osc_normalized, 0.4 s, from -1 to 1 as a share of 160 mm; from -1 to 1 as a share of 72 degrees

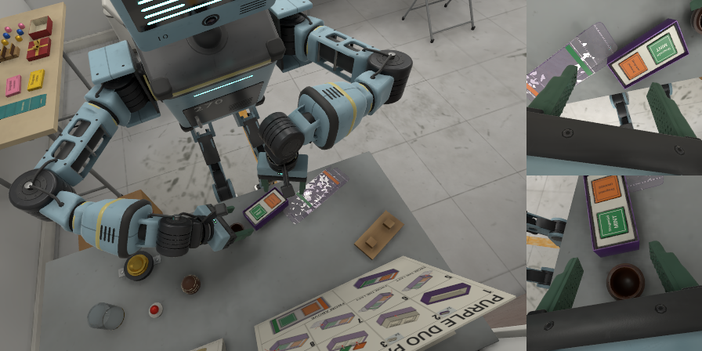R 474 -98 62, -20 66 -72, 96 28 -1, 76. L 471 40 134, 1 -1 -100, -50 -87 1, 80. Camera 807 -90 785, -51 13 -85, 38 92 -9

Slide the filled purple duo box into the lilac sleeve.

[-0.001, 0.002, -0.005, 0.000, 0.000, 0.000, -0.39, 0.061, 0.349, -0.178, 0.001, -0.003, -0.351, -0.46]
